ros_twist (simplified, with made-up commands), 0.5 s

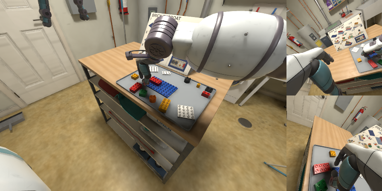R 644 249 47, 1 0 -100, 71 70 1, 7, tips 24 38 133, 26 78 134, 9 54 91. L 536 496 300, 0 0 -100, -100 0 0, 119, tips 21 14 152, 30 -130 154, 6 -130 154. Camera 254 39 362, 64 35 -69, 48 -88 0

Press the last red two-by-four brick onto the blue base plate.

right_twist: {linear: {x: -0.051, y: 0.042, z: -0.009}, angular: {x: -0.01, y: 0.00, z: 1.07}}
right_gripper: {position: 0.009}
right_thumb: {thumb_x: 0.000, thumb_y: -0.001, thumb_z: 0.002}
right_index: {index_x: 0.000, index_y: 0.002, index_z: 0.002}
right_middle: {middle_x: 0.000, middle_y: 0.000, middle_z: 0.000}
left_twist: {linear: {x: 0.000, y: 0.000, z: 0.000}, angular: {x: 0.00, y: 0.00, z: 0.00}}
left_gripper: {position: 0.119}
left_thumb: {thumb_x: 0.000, thumb_y: 0.000, thumb_z: 0.000}
left_index: {index_x: 0.000, index_y: 0.000, index_z: 0.000}
left_middle: {middle_x: 0.000, middle_y: 0.000, middle_z: 0.000}
